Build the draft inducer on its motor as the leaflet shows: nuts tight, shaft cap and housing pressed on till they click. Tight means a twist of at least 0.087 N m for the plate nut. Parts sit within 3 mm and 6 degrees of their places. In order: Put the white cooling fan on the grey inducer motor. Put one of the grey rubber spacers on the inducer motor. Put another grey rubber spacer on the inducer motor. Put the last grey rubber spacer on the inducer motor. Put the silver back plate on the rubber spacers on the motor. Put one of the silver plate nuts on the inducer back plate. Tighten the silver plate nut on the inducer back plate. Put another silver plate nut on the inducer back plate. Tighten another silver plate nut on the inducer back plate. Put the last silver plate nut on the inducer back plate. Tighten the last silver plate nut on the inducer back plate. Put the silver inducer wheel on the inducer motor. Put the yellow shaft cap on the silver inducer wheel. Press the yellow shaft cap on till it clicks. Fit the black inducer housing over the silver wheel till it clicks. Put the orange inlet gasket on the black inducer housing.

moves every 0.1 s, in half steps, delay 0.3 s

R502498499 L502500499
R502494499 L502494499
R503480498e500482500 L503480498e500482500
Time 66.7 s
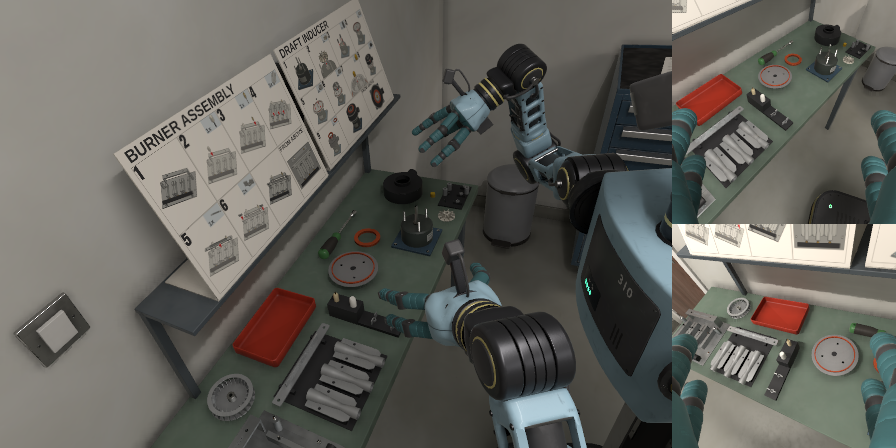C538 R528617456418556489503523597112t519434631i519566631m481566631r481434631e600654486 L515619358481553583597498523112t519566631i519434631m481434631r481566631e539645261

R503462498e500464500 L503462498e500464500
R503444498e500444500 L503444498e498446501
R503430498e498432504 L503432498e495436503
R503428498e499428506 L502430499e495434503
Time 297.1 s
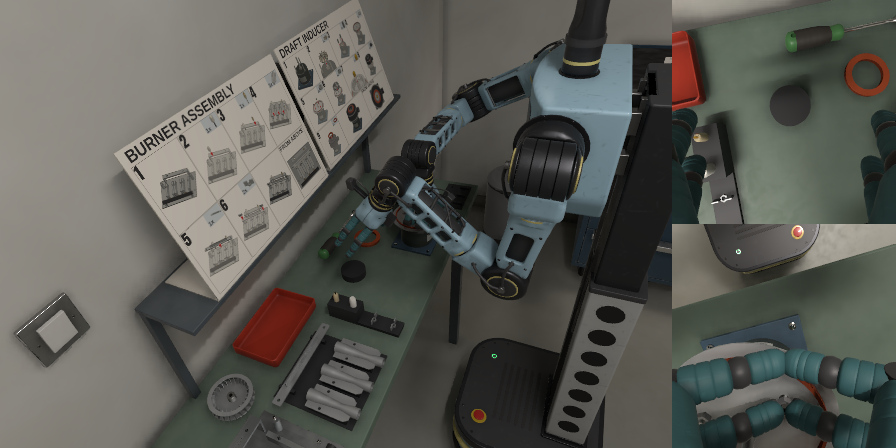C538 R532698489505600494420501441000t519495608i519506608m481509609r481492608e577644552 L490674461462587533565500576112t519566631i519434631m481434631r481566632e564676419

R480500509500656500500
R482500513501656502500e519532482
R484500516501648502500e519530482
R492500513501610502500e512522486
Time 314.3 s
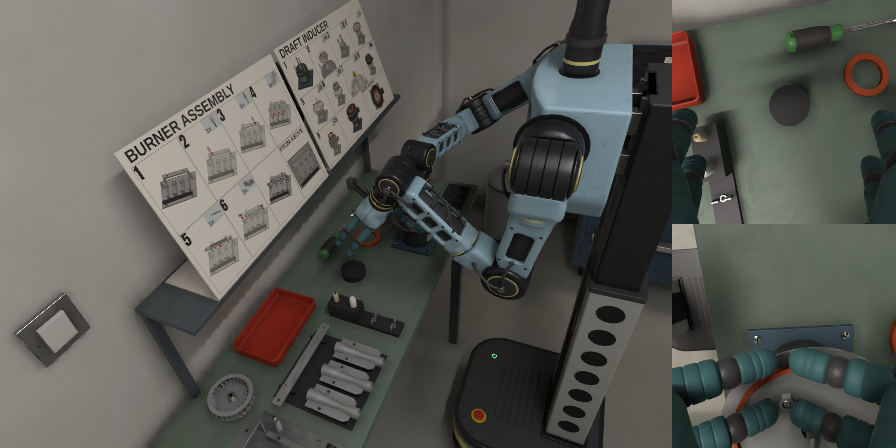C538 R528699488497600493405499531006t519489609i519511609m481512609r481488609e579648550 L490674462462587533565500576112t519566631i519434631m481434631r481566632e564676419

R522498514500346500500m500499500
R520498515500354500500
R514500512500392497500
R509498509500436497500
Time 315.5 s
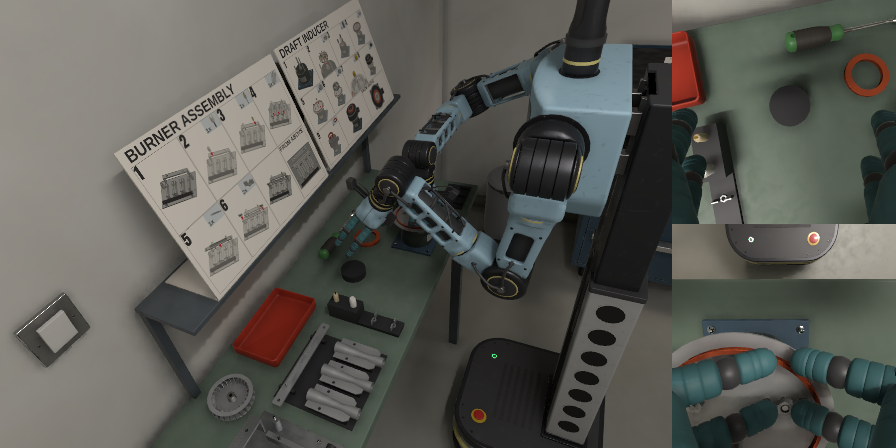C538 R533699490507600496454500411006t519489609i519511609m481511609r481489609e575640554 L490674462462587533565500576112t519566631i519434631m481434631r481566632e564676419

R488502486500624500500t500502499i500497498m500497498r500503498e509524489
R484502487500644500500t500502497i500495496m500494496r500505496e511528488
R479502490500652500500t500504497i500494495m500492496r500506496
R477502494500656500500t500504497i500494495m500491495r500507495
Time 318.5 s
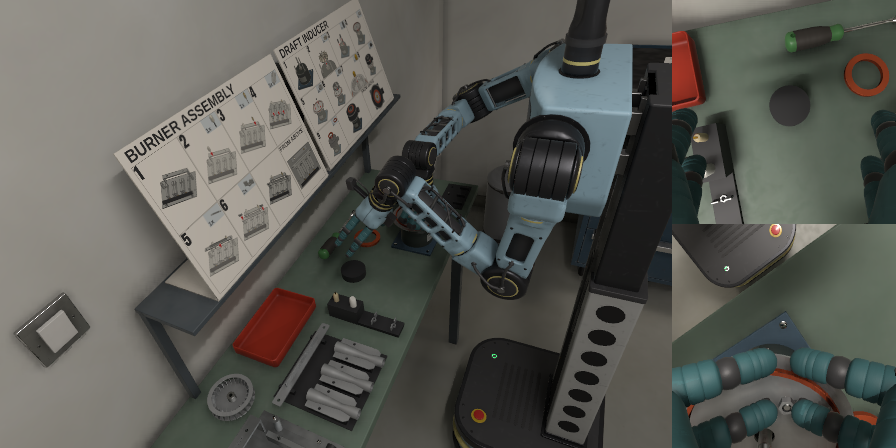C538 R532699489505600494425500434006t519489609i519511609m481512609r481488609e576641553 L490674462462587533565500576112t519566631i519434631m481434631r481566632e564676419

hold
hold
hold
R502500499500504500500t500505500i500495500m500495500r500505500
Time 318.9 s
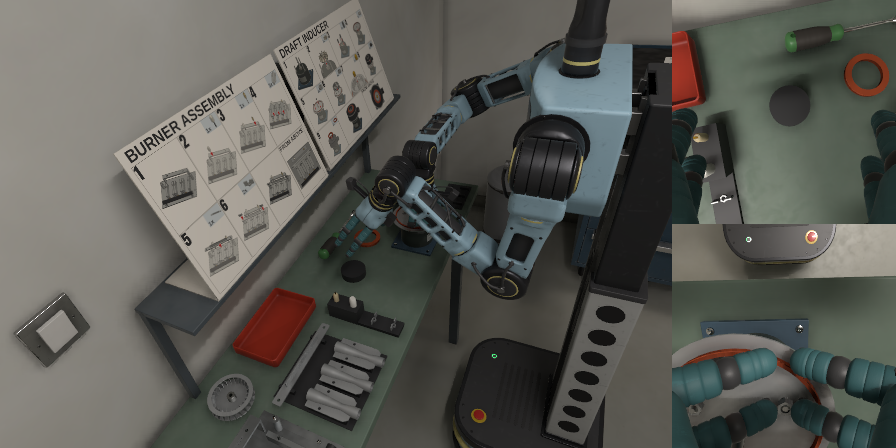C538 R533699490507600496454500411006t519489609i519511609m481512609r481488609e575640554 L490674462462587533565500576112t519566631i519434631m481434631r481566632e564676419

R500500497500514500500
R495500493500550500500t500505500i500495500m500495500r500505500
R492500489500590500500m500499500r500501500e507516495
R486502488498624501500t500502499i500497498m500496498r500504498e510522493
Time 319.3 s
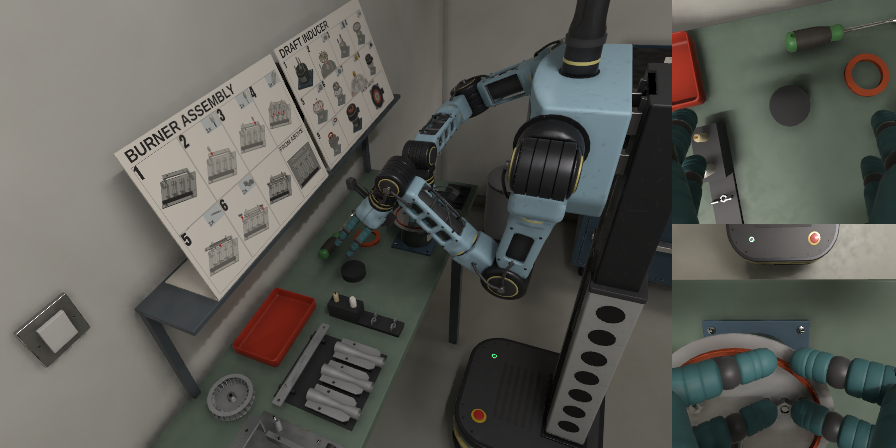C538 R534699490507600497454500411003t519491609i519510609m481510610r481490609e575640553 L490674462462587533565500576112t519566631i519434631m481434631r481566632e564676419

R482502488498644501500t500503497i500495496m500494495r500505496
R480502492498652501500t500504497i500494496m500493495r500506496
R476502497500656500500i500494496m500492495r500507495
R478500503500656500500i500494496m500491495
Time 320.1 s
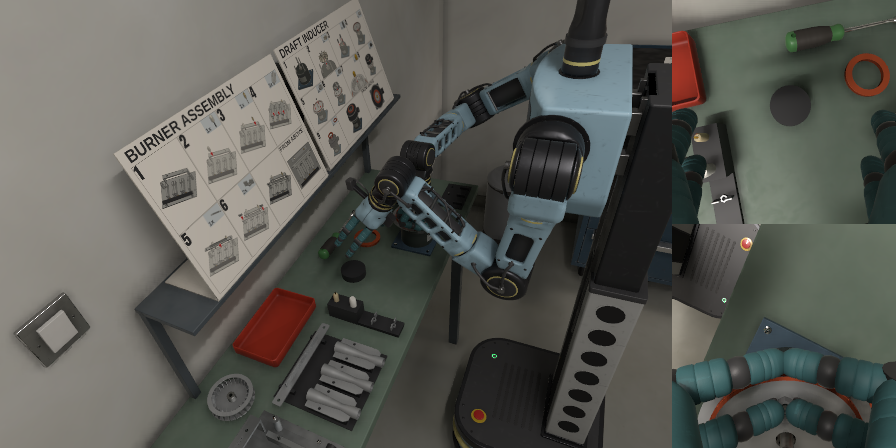C538 R528699488499600493402501519000t519494608i519506608m481509610r481492609e578648549 L490674461462587533565500576112t519566631i519434631m481434631r481566632e564676419

R499502508500566500500r500510492
R503502505i500491493m500488491r500511492
Rt500506496r500511492
Ri500490492m500487490r500512491
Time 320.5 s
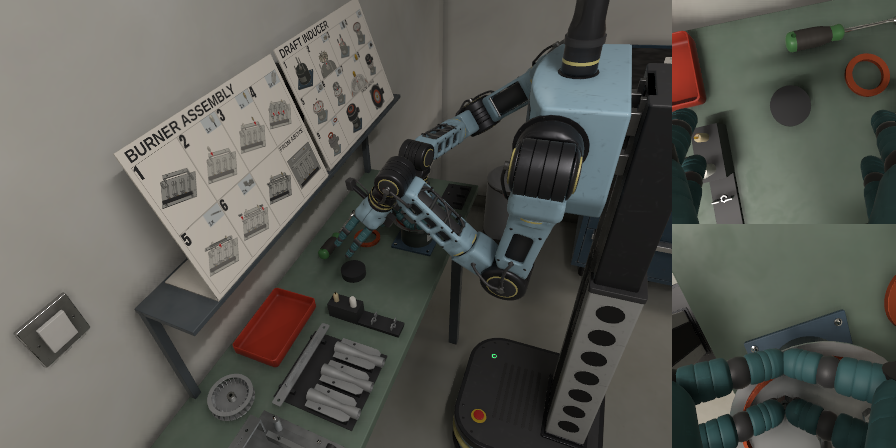C538 R524699490494600495440500580000t519495608i519505608m481509610r481492609e580652547 L490674461462587533565500576112t519566631i519434631m481434631r481566632e564676419

hold
hold
R506502501501496502500t500503497i500494495m500490493r500508493
R507502500501486502500t500498500i500501499m500497497r500501498
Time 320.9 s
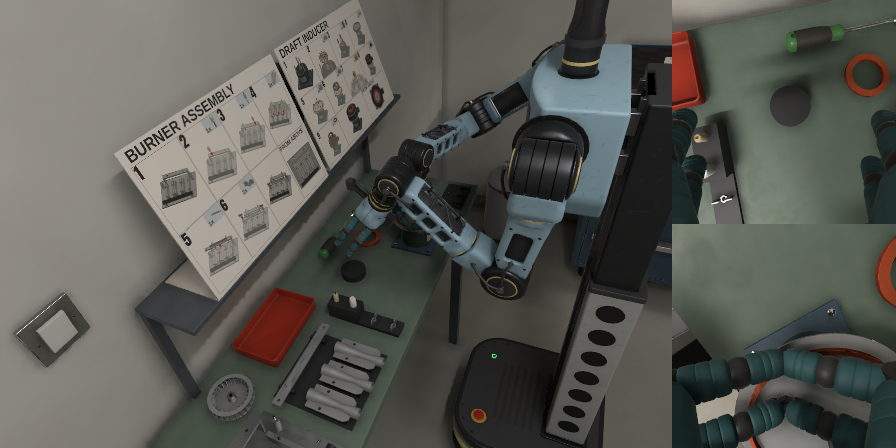C538 R524699490494600496446500584000t519495608i519505608m481509610r481492609e581652547 L490674461462587533565500576112t519566631i519434631m481434631r481566632e564676419

R511502495498450501500t500494501i500506501m500502499r500497500
R518502490498410501500i500506501m500503499r500496500
R521500488498376501500m500503500r500495500
R524500488500358500500r500497500
R524500493500350500500m500502501r500499500e482462520
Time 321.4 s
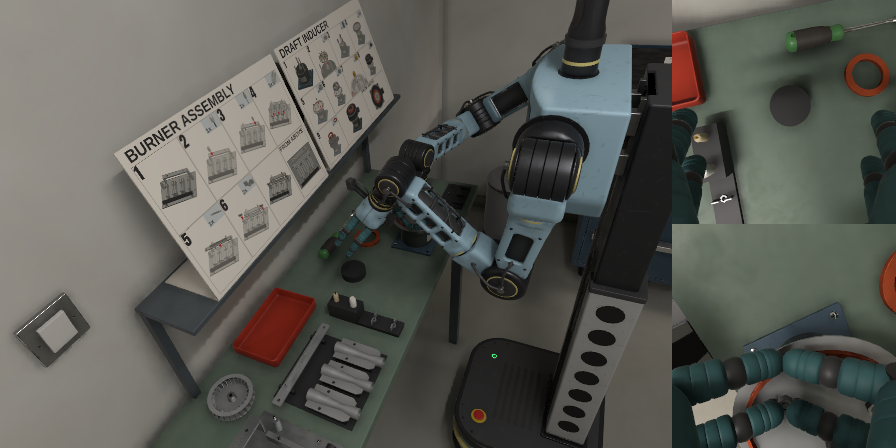C538 R525699489495600495430500571003t519490609i519509609m481510608r481491609e580651548 L490674462462587533565500576112t519566631i519434631m481434631r481566632e564676419

R527500496500348500500
R527500503499346498500
R526498509499346498500m500500501
R524498513500346497500m500499500
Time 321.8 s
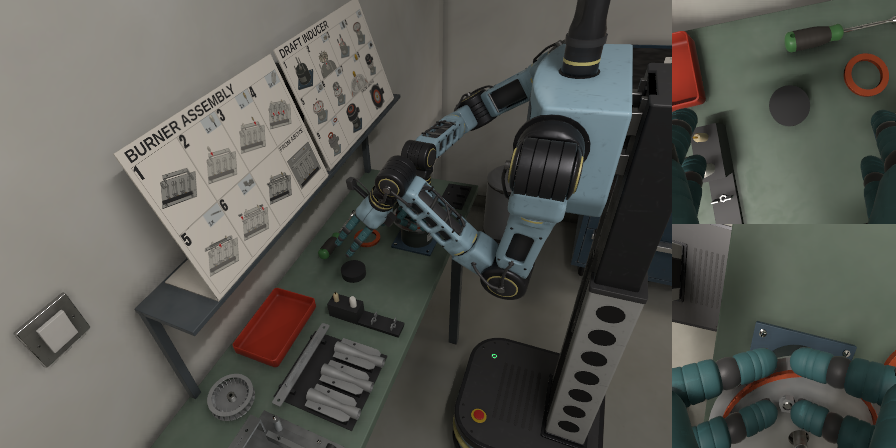C538 R529699488499600492400499501007t519489609i519511609m481512609r481488609e578646551 L490674462462587533565500576112t519566631i519434631m481434631r481566632e564676419

R520498515500354500500
R514500512500392500500
R507500507500436500500
hold
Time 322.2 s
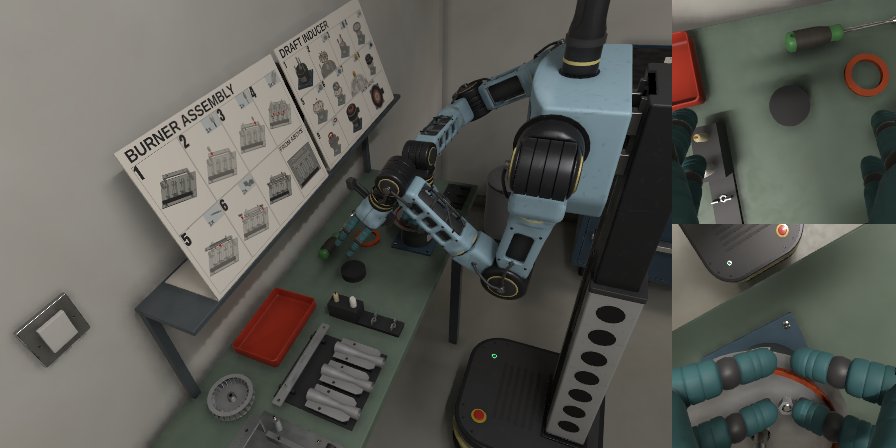C538 R533699489505600495432500427007t519489609i519511609m481512609r481488609e576641553 L490674462462587533565500576112t519566631i519434631m481434631r481566632e564676419

hold
hold
hold
R502498499500504500500t500505500i500495500m500495500r500505500
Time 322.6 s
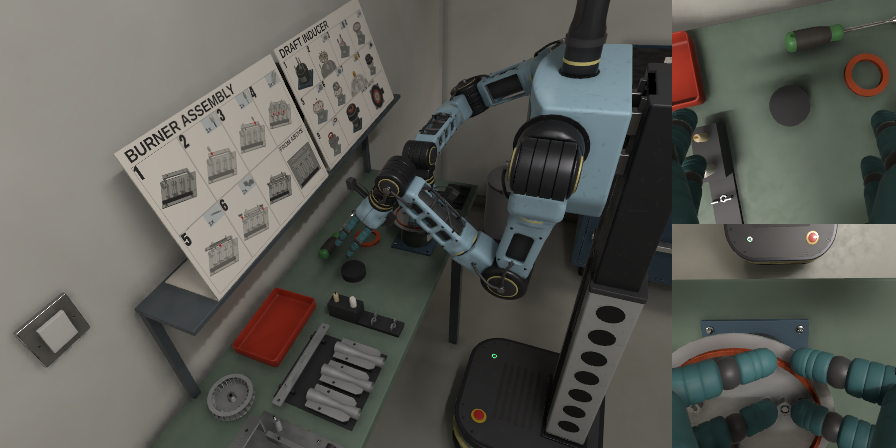C538 R533699490507600496455500411007t519489609i519511609m481512609r481488609e575639554 L490674462462587533565500576112t519566631i519434631m481434631r481566632e564676419

R500498497500514500500
R497498492500550500500t500505500i500495500m500495500r500505500
R492500489500590500500t500501500i500499500m500499500r500501500e505514494
R488502486500624500500t500502498i500497497m500496497r500504497
R484502487500644500500t500503498i500495496m500494496r500505496
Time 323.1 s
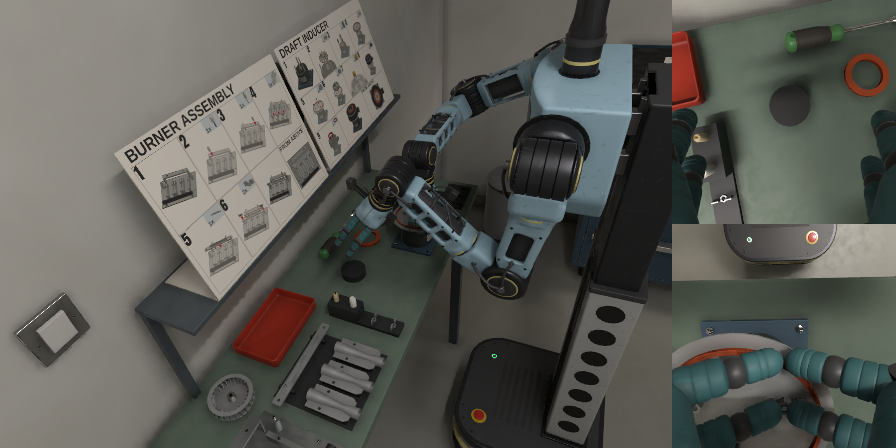C538 R533699490506600496448500414000t519493609i519508609m481508610r481492609e575640553 L490674462462587533565500576112t519566631i519434631m481434631r481566632e564676419

R480502492500652500500t500503498i500494496m500493496r500506496
R478500496500656500500t500503498i500494496m500492495r500507495
R478500500498656501500
R480500507498656501500t500504498i500494496m500491494r500508495e517534486
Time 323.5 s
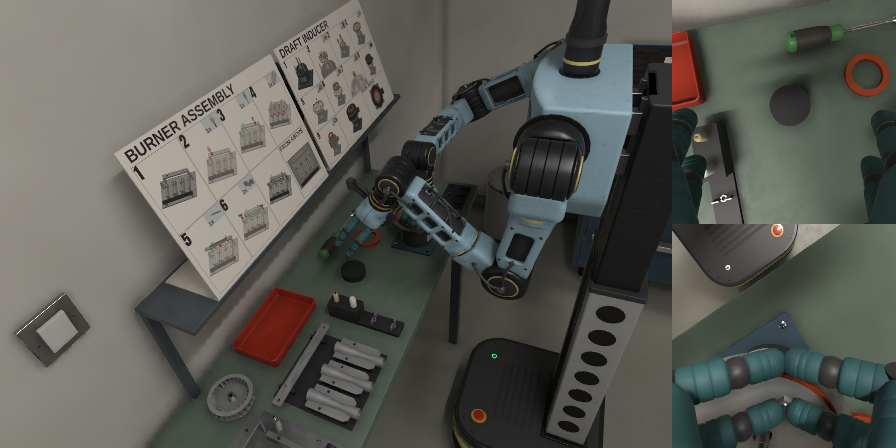C538 R530699488503600493405500468000t519494608i519506608m481509609r481492609e577644551 L490674461462587533565500576112t519566631i519434631m481434631r481566632e564676419

R482500513500656503500t500504497i500493495r500508494e517532486
R484502516500650503500m500490493r500509494e517530486
R492502513501610502500t500505496i500492494m500489492r500509493
R499502508500566503500r500510492
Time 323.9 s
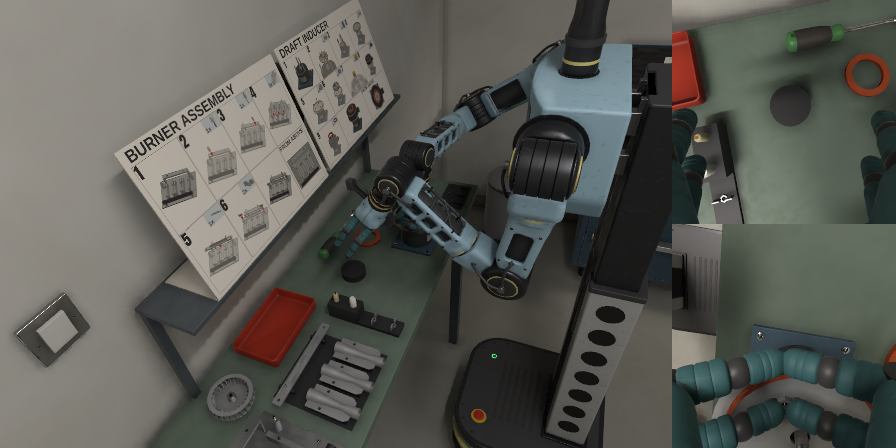C538 R526699488497600493413501548000t519494608i519506608m481509610r481492609e579649549 L490674461462587533565500576112t519566631i519434631m481434631r481566632e564676419

Ri500491493m500488491
Rt500505496m500488490r500511491
R506502501500502500500t500506496m500487490
hold
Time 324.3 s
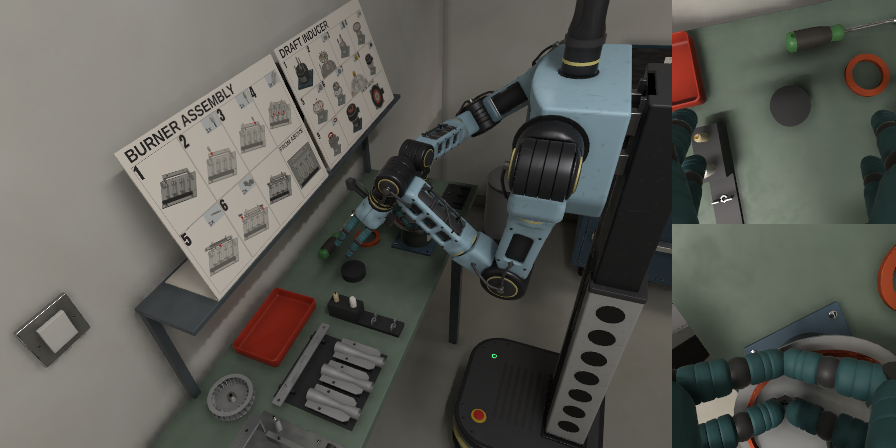C538 R524699490493600496445500583000t519495608i519505608m481509610r481492609e581652547 L490674461462587533565500576112t519566631i519434631m481434631r481566632e564676419

hold
R506502501500496500500
R507502500500486500500t500503497i500494495m500491493r500508493
R511502495500452500500t500498500i500501499m500497497r500501498
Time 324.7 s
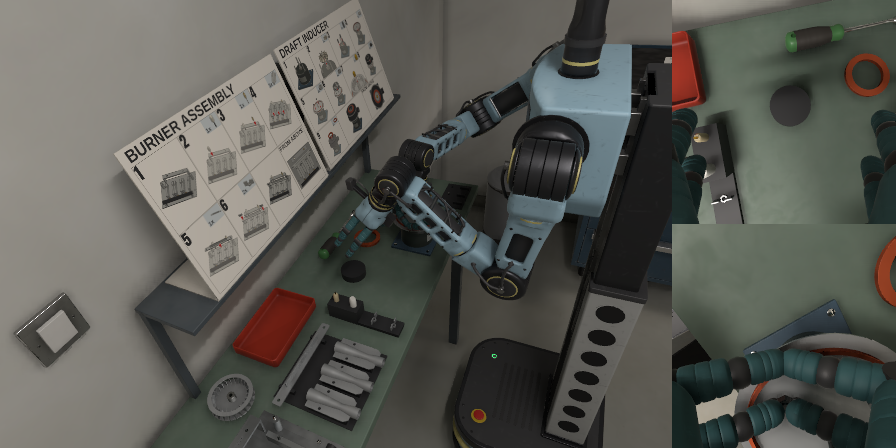C538 R524699490494600496445500584000t519495608i519505608m481509610r481492609e581652547 L490674461462587533565500576112t519566631i519434631m481434631r481566632e564676419

R518502490500412500500t500494501i500506501m500502499r500497500
R522502490498376501500m500503499r500496500
R526500489498356501500t500496501m500503500r500496500
R526500492498348501500
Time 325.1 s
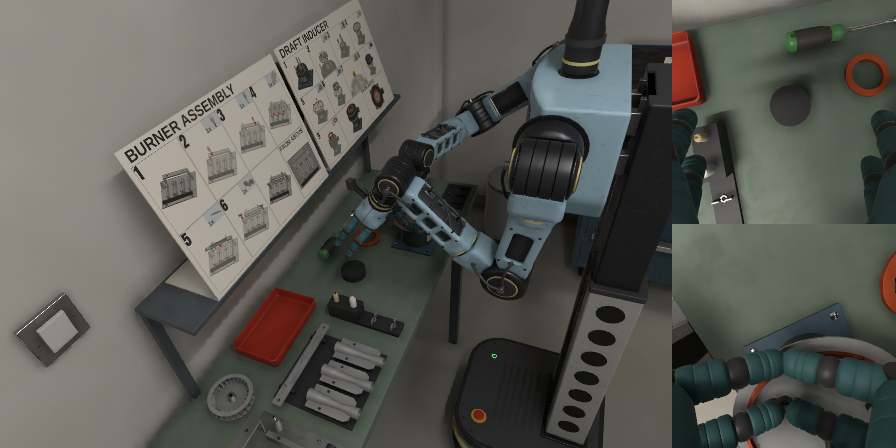C538 R525699489495600495430500572000t519492608i519507608m481509609r481492609e580651548 L490674461462587533565500576112t519566631i519434631m481434631r481566632e564676419

R527498496500346500500m500502501r500499500e481462518
R526500502500346500500e481460518
R525498507500346497500m500501501
R522498514500346497500m500499500
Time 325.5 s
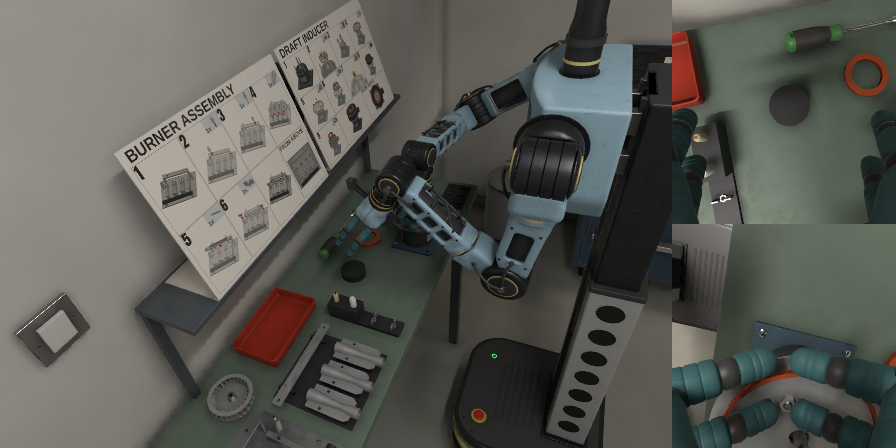C538 R529699488499600492400499500006t519489609i519511609m481512609r481488609e578646551 L490674462462587533565500576112t519566631i519434631m481434631r481566632e564676419

R519498516500354497500
R515500514499392498500
hold
R505500504500474500500
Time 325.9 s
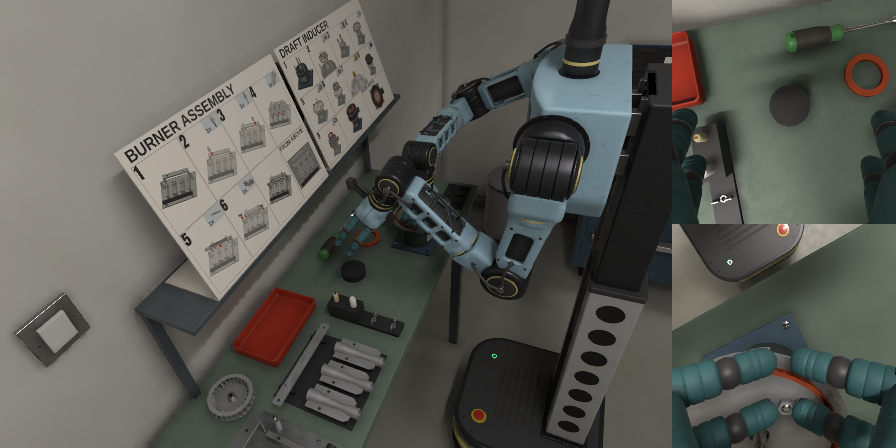C538 R533699489506600495432500427007t519489609i519511609m481512609r481488609e575640553 L490674462462587533565500576112t519566631i519434631m481434631r481566632e564676419

hold
hold
R502498499
R502498499500502500500t500505500i500495500m500495500r500505500
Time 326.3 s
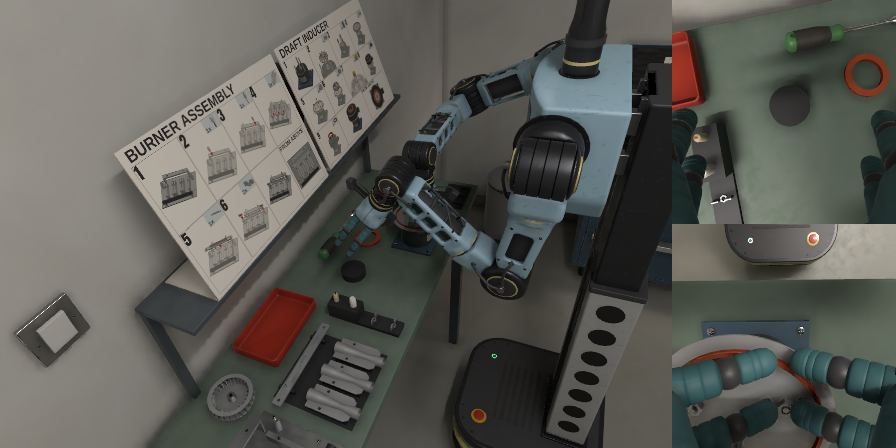C538 R534699491507600496455500411007t519489609i519511609m481512609r481488609e575639554 L490674462462587533565500576112t519566631i519434631m481434631r481566632e564676419

R500498497500504500500
R500500497500514500500t500505500i500495500m500495500r500505500
R497500492500550500500t500504500i500496500m500501500r500505500
R492502489500590500500t500501499i500498498m500497498r500503498
R487502485500624500500t500503497i500494495m500493495r500506495
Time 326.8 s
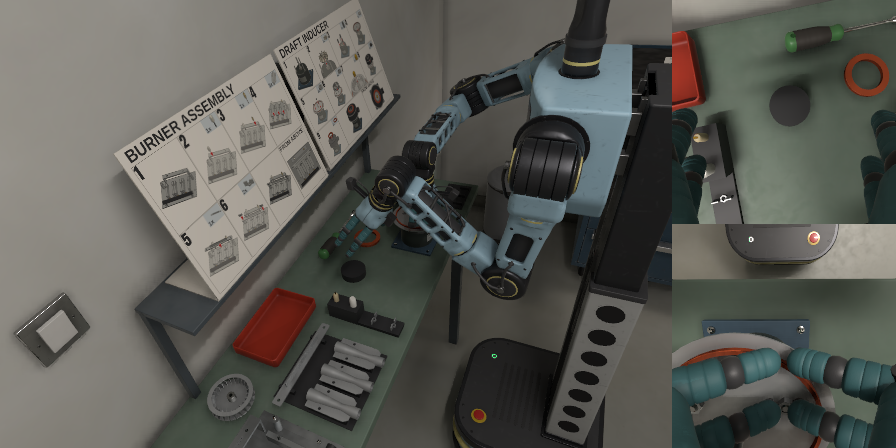C538 R533699490507600496454500411000t519493609i519508609m481509609r481492609e575639554 L490674462462587533565500576112t519566631i519434631m481434631r481566632e564676419

R481502487500644500500t500505494i500491491m500488491r500510491e511528488
R479502490500652500500t500506494i500490491m500488490
R478500496498656501500i500491493
R478500500498656501500
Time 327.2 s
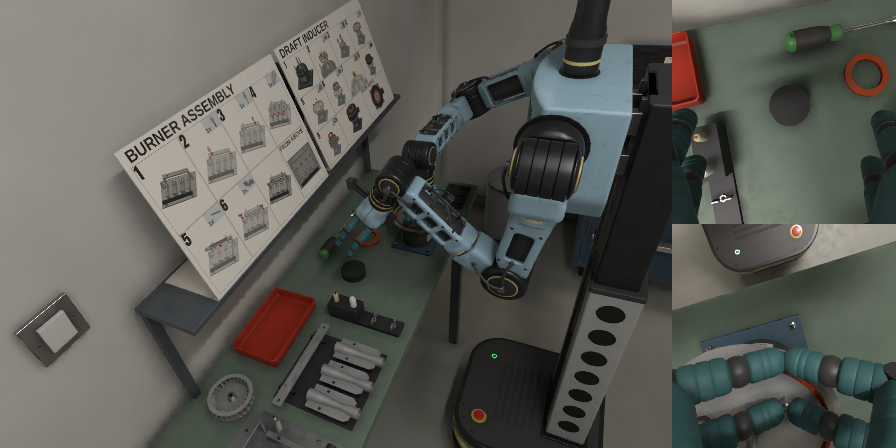C538 R532699489505600494419500441000t519494608i519506608m481509609r481492609e576643552 L490674462462587533565500576112t519566631i519434631m481434631r481566632e564676419

R479500508498656501500t500505497
R481500511501656502500
R484500516501648502500e517530483
R492500513501610502500t500505496e512520489
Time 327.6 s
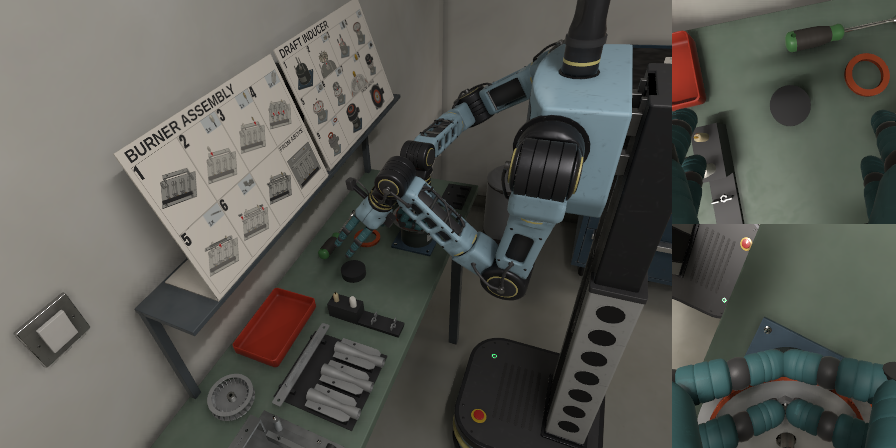C538 R528699488499600492402500520000t519495607i519505607m481509609r481492609e578648550 L490674461462587533565500576112t519566631i519434631m481434631r481566632e564676419

hold
hold
hold
R506500501
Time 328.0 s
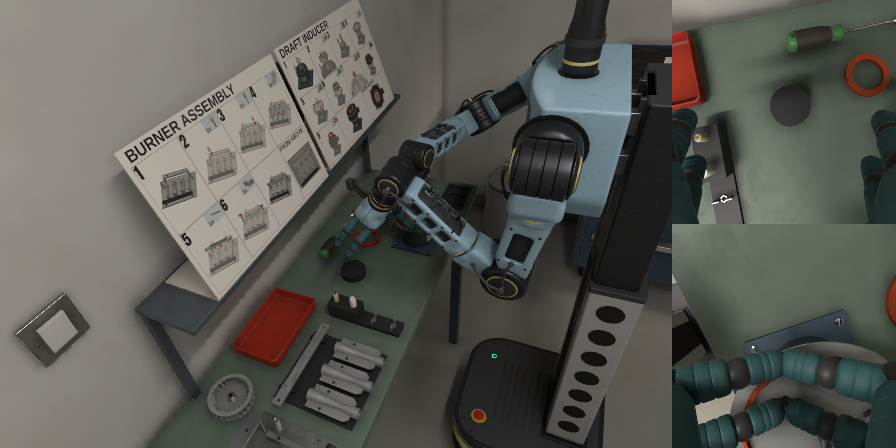C538 R524699490494600495440500580000t519495607i519505607m481509609r481492609e580651547 L490674461462587533565500576112t519566631i519434631m481434631r481566632e564676419

R506500501500502500500
hold
Rr500510491
R506500501500496500500t500502498i500495496m500491493r500507494
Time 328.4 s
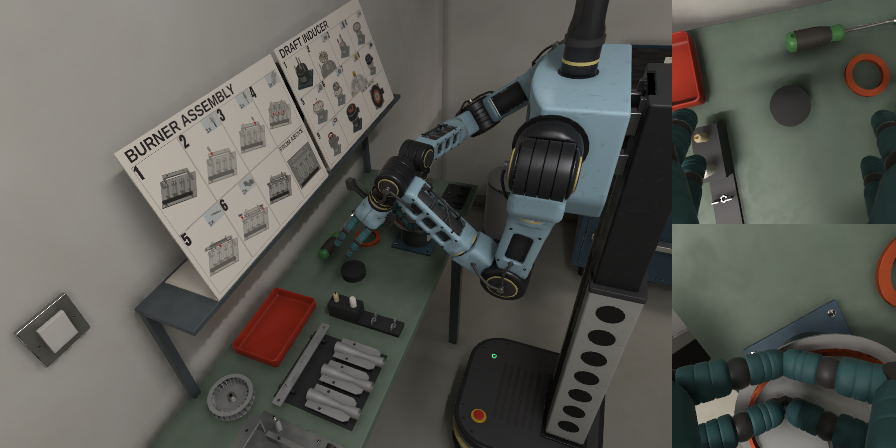C538 R524699490494600496445500584000t519495607i519505607m481509609r481492609e580652547 L490674461462587533565500576112t519566631i519434631m481434631r481566632e564676419

R507500500500486500500t500498500i500501499m500498497r500501497
R511502495500450500500t500494502i500506502m500502500r500497500
R518500490498410501500m500503500r500496500
R521500488498376501500r500495501
R524500488498358501500m500503501r500497501
